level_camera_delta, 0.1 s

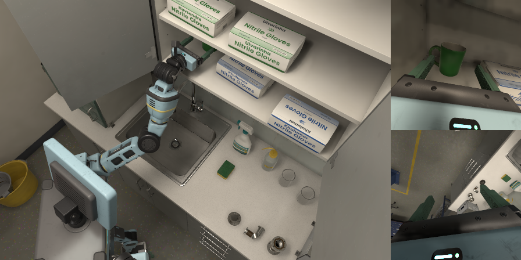R -127 1022 84, 18 98 3, -14 0 99, 110. L 27 901 935, 64 4 76, 76 1 -64, 97. Camera 2547, 0 86 51, 100 -1 0

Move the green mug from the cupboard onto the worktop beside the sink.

R500500500 L508500514501499499500
